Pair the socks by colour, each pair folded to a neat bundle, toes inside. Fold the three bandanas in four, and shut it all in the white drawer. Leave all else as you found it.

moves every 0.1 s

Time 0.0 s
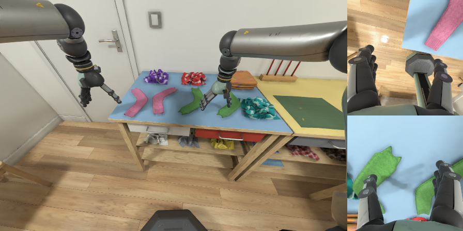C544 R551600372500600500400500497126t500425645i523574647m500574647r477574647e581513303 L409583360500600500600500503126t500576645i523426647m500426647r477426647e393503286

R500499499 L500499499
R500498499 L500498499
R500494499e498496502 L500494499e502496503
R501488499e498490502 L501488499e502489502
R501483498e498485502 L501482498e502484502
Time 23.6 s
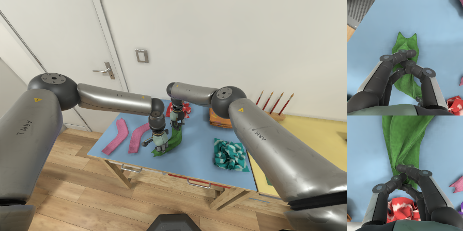C544 R500652379500600500400500503000t500494643i523492642m500511648r477487638e536555318 L474652339500600500445500583000t500498639i523513639m500485649r477509640e416543313

Rt500503495i500514503m500495496r500519506 Lt500505500i500481506m500508495r500484505
Rt500481501i500529505m500513499r500532508 Lt500527505i500464508m500490497r500470506
Rt500473502i500533504m500517499r500533506 Lt500534506i500462506m500484497r500467505
R500499498500500501500t500472503i500526502m500521500 L500499499t500534505m500482499r500475503
Rt500484501i500516500m500512500r500518501 Lt500518502i500485500m500490500r500485501
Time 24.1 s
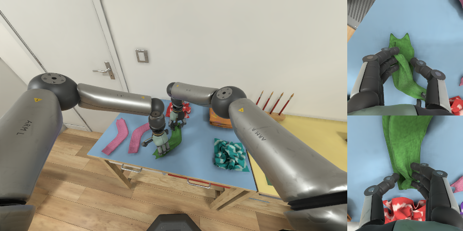C544 R500652379500600500400500503035t500474645i523524647m500526647r477520647e536555318 L474652339500600500445500583035t500526645i523476647m500473647r477476647e416543313

Rt500493500m500505500 Lr500493500
Ri500503500 Lt500501500
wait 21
L501499499
hold
hold
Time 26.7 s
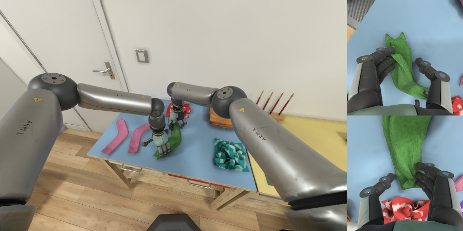C544 R500652379500600500400500503047t500467645i523531646m500531647r477531647e536555318 L474652339500600500445500583046t500533645i523469646m500469647r477469647e416543313

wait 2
R503499498t500497500i500504500m500504500r500504500 L499499500t500503500i500497500m500497500r500497500
R505498498t500493500i500507500m500507500r500507500 L498499502t500507500i500493500m500493500r500493500
R506498498t500490500i500510500m500510500r500510500 L498498503t500510500i500490500m500490500r500490500
R506498498t500488500i500511500m500511500r500511500 L499498502t500512500i500489500m500489500r500489500
R506498498t500488500i500512500m500512500r500512500 L499498502t500512500i500488500m500488500r500489500
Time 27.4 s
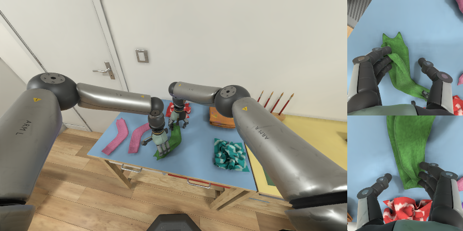C544 R502652379500600500400500503064t500458645i523540647m500540647r477540647e539554318 L474652340500600500445500583063t500541645i523460646m500460647r477460647e416543313

R505498498t500488500i500512500m500512500r500512500 L498498502t500512500i500488500m500488500r500489500
R505498498t500488500i500512500m500512500r500512500 L498498502t500512500i500488500m500488500r500488500
R506498498t500487500i500511500m500511500r500511500 L498499502t500513500i500488500m500489500r500488500
R506498498t500487500i500511500m500511500r500511500 L498499502t500513500i500489500m500489500r500488500
R505499497t500487500i500511500m500511500r500511500 L498498502t500513500i500489500m500489500r500489500
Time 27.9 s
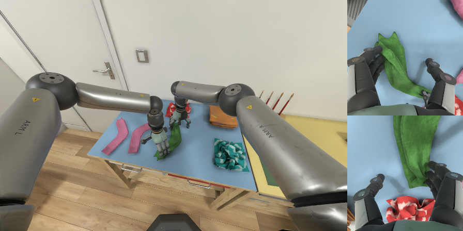C544 R504651379500600500400500503100t500441645i523558647m500558647r477558647e542553319 L472652342500600500445500583099t500559646i523442647m500442647r477442647e415542313

R505498498t500490500i500512499m500511499r500512499 L498498502t500511500i500489500m500488500r500489500
R505498498t500490501i500511500m500510500r500511500 L498498502t500511500i500489500m500490500r500489500
R505498498t500491500i500508500m500509500r500508500 L498498502t500509500i500491500m500491500r500491500
R505498498i500504500m500505500r500504500 L498498502t500507500
R505498498t500496499 L498498502t500503499m500498500r500499500
